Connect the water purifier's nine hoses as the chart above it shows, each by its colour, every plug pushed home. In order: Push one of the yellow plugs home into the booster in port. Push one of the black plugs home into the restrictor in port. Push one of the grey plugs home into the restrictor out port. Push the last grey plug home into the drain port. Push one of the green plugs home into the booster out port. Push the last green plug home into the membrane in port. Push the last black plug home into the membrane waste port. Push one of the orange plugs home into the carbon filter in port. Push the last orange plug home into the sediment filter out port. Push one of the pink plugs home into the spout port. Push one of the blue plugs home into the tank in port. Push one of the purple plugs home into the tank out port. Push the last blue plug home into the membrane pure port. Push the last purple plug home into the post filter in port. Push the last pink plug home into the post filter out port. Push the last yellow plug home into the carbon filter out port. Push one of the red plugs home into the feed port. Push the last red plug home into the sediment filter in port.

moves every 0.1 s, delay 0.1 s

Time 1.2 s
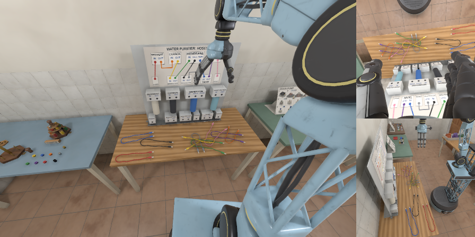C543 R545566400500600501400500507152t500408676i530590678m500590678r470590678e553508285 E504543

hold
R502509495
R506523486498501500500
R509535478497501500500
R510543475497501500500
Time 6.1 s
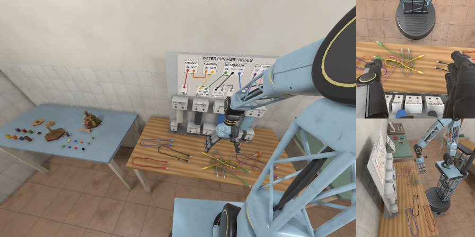C543 R564652350497598479401500517152t500408676i530590678m500590678r470590678e556508280 E504543

R500477500e499479498
R500479500e500479500
R500479500e501479501
R500480500e501479501
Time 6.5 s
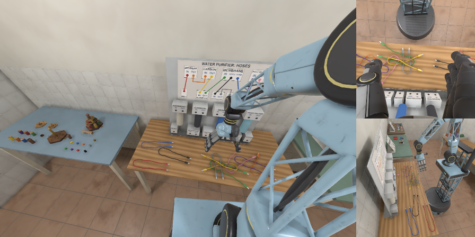C543 R564651350497598480401500516152t500408676i530590678m500590678r470590678e556508279 E504543

R501480500e500480501
R500480500e500480501
R500479500e500479500
R500480500e500479501
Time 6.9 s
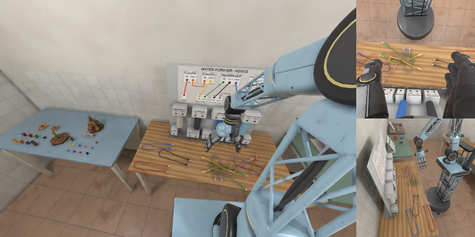C543 R564651351497598479401500516152t500408676i530590678m500590678r470590678e556508279 E504543

R500480500e500479501
R500480500e500479500
R500481500e501480501
R500487500e502482505
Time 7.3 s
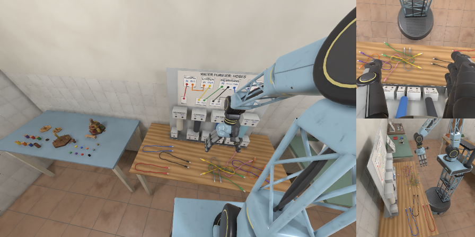C543 R564651351497598480401500517152t500408676i530590678m500590678r470590678e556508279 E504543

R500494500e501489504
hold
hold
hold
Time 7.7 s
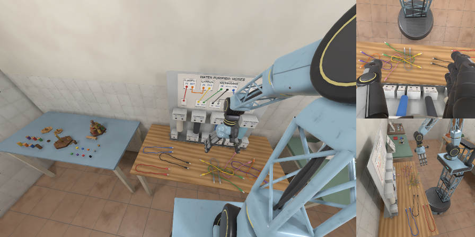C543 R564653350497598479401500516152t500408676i530590678m500590678r470590678e557507281 E504543

hold
hold
E488504
E464513
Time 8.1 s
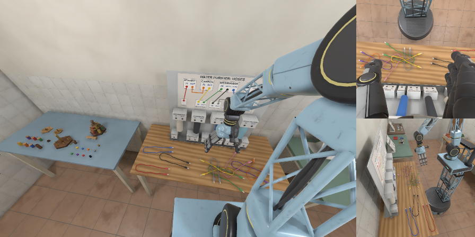C543 R563653351497598479401500516152t500408676i530590678m500590678r470590678e556507281 E503543

E438523
E426528
E437524
hold
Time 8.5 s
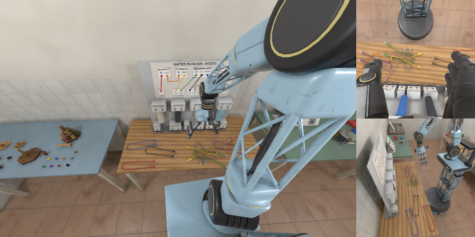C548 R532651364502598479400500492152t500408676i530590678m500590678r470590678e542505295 E489548

hold
hold
hold
hold
hold
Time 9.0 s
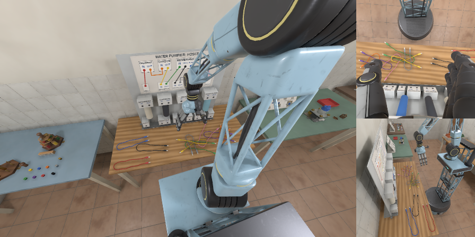C550 R519650367504598480402500483152t500408676i530590678m500590678r470590678e536504299 E484550

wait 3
Re505500501
hold
Re506500501
hold
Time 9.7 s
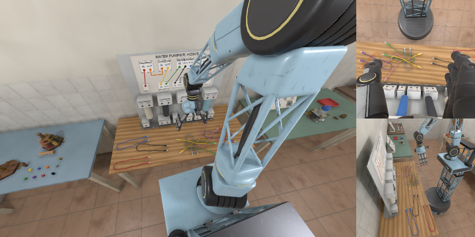C550 R519650367504598480402500483152t500408676i530590678m500590678r470590678e537504299 E484550

Re507501501
hold
Re507500501
hold
